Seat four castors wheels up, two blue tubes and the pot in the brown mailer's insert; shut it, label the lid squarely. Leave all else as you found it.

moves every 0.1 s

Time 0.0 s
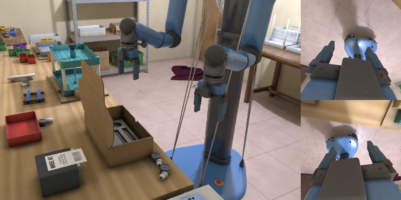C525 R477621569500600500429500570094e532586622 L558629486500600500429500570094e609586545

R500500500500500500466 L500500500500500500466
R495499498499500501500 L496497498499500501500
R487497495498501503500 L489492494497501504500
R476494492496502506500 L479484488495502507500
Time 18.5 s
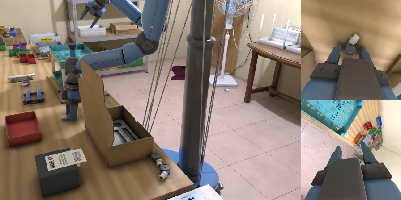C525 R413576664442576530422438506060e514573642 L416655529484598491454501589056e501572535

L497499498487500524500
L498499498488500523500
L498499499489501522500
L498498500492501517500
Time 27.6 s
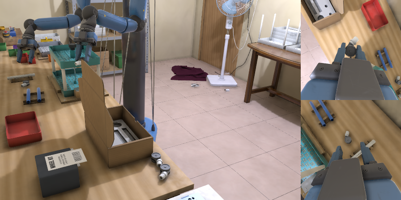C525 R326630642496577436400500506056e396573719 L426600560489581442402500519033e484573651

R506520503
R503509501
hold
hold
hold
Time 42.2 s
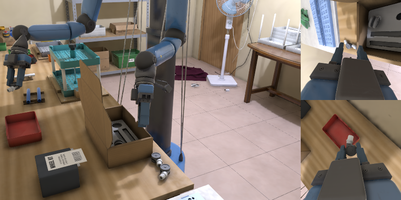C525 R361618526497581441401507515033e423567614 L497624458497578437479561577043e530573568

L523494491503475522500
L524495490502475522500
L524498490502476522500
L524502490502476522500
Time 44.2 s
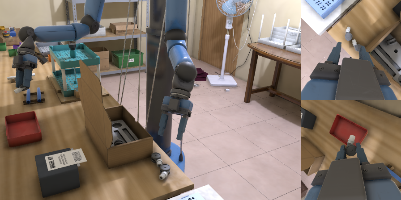C525 R371619526501580440414531540033e427569617 L518632453473581448413503550056e530573563

R533502502500524476500 L497496511505530498500
R533502502501525476500 L496495512505531499500
R533502503501524476500 L497495512505531499500
R532501503501524476500 L499493512504531500500
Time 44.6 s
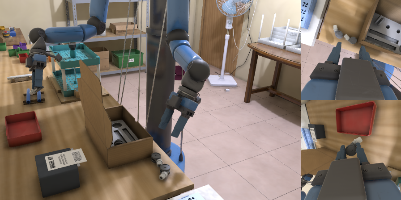C525 R386620528508579440450556566033e434571622 L517630458455585471445500584056e532572555

R532500503502524475500 L501493512502531501500
R533499504503524475500 L501494513501531501500
R533498505504523475500 L500495514500530502500
R532497505504523475500 L501496515498528503500
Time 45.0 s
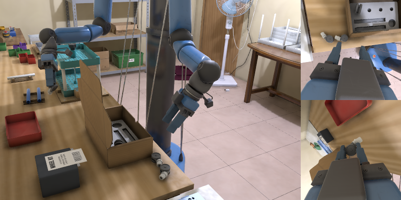C525 R400620529516578439500562579033e440572627 L517627464445583495489498599056e534570546

R532497506504524475500 L502496514498526503500
R532496507505523476500 L503496511498520503500
R532495506506523475500 L503497507498512502500
R532494506506523475500 L501498503499506501500
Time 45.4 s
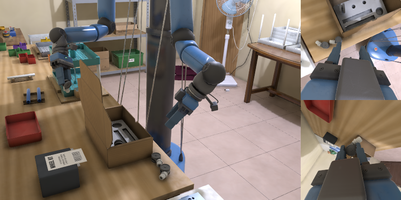C525 R414618532523576439549546574033e445573633 L518626468442581507514502599056e535569542

R531494508507522475500 L500499501
R531493508508522475500
R530493508508522475500
R529492509508520476500
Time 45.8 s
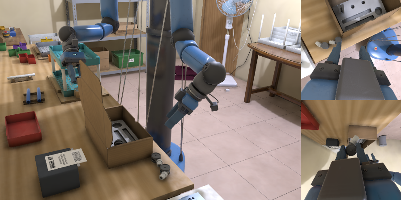C525 R428615535530573438582513556033e449573640 L518626468442581508515502599056e536569541

R527492508508518477500
R520494506507514483500
R513496504505509489500
R506497502502505494500
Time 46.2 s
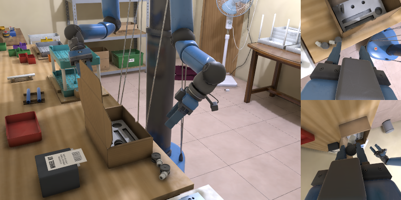C525 R436612538535571439591489539033e451572645 L518626468442581508515502599056e536569541

R502499501
L500500500
hold
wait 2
B499503498
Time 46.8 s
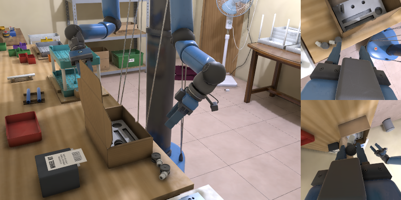C525 R436612538535571438592489539033e452572645 L518626468442581508515502599056e536569541

B498509494
B498516490
B497522486
B496527483
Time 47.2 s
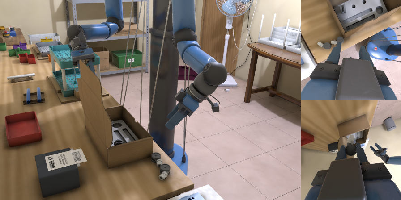C525 R439612537533570437593488536033e458572643 L519626465443581509518502598056e539569537

B494532480
B494537477
B494541474
B494544472
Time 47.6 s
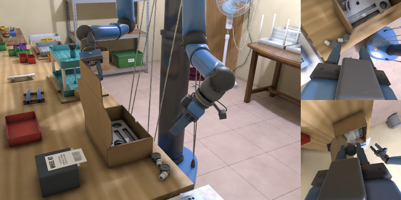C525 R447612533529571435595489530033e474572638 L523626455443581513525502597056e547569526

B493547470
B493549469
B493549469
B493549469
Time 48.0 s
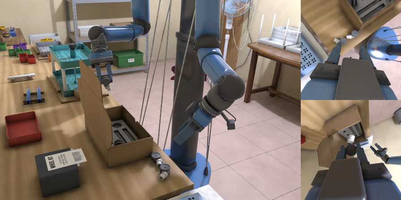C525 R458612526522571433597489521033e494572629 L526626442445581518534502594056e556569511

B492548469
B493547470
B493545471
B494542473
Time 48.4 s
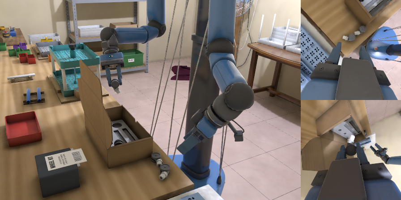C525 R468612520516571431599489511033e513572619 L528626430447581523542502591056e564569495

B494537476
B495533479
B496528482
B496523485
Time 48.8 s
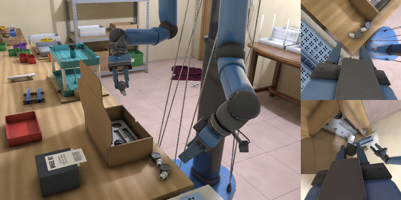C525 R475612514511571430599489505033e526572610 L528626420448581527548502588056e569569483

B497517489
B498510493
B499504498
hold
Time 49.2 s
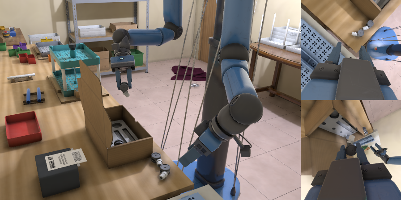C525 R477612512510571430599489502033e531572607 L528626417449581528550502586056e571569479

hold
hold
hold
hold
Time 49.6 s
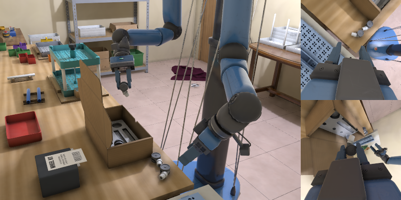C525 R477612513510571430599489503033e531572607 L528626418449581528550502586056e571569479

L500504505501501501500
L498509513502503502500
L496514520503504503500
L496516524503504503500
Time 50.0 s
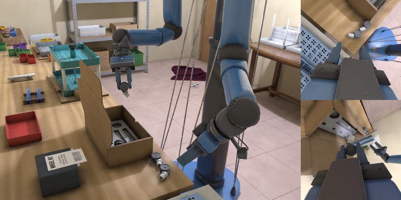C525 R477612512510571430599489503033e531572607 L527630422448579532553501585056e571570481

L497514521502504503500
L498510514502503502500
L499504506
L500501502
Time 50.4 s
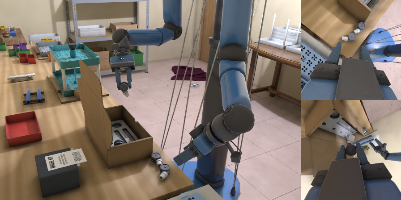C525 R477612512510571430599489503033e531572607 L526634429447577537557500582056e571570484

hold
hold
L499500501500495500500
L497502502500489500500
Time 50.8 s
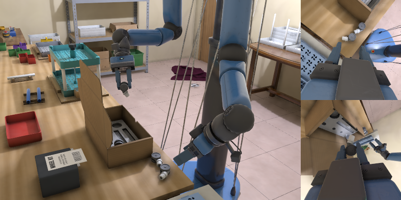C525 R477612512510571430599489503033e531572607 L526634429446577535554500584056e571571485

L494503503500482500500
L492504504500476500500
L492505505500473500500
L492505505500472500500
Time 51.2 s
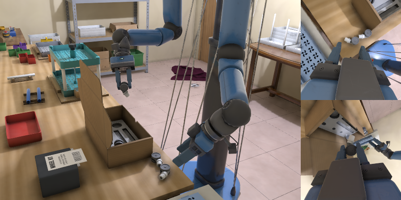C525 R477612512510571430599489503033e531572607 L523636431438577516524499597056e574573498

L493505504499472500500
L493505504499472500500
L494505504500472501500
L495504504500475501500
